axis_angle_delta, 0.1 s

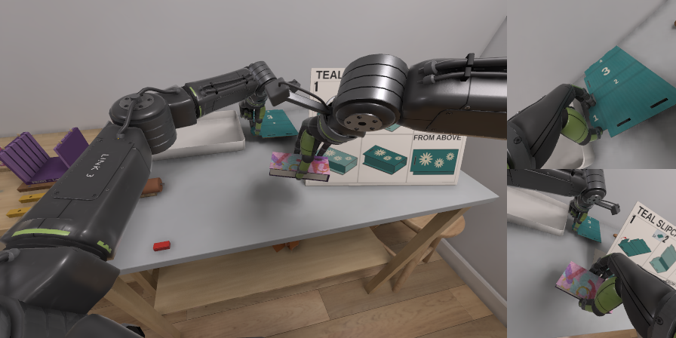R 451 56 930, -3 16 -99, 98 20 0, 52, tips 15 12 124, 21 79 125, 4 79 125, -13 79 122, -28 78 109. L 697 246 845, -2 2 -100, -86 -52 1, 45, tips 14 -18 124, 23 -76 125, 6 -79 125, -10 -41 59, -22 -41 53. Base. Head 21 41. Camera 102 31 1209, 70 26 -66, 35 -94 0

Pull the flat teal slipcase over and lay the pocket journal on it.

right position: 0.0 0.0 0.1; gripper: 3.7; thumb: 0.1 4.4 -1.4; index: 0.0 -2.4 -0.5; middle: 0.1 -1.3 -0.3; ring: 0.1 -0.8 -0.1; little: 0.0 -0.4 0.0
left position: -1.4 0.7 3.2; rotation: -0.61 -0.55 -0.56 1.4; gripper: 3.0; thumb: 0.2 -1.7 -0.3; index: -0.1 0.6 -0.1; middle: 0.0 1.0 -0.3; ring: 0.0 -0.1 -0.2; little: 0.0 -0.1 -0.1
base: 0.0 0.0 0.0
head: -0.1 0.0
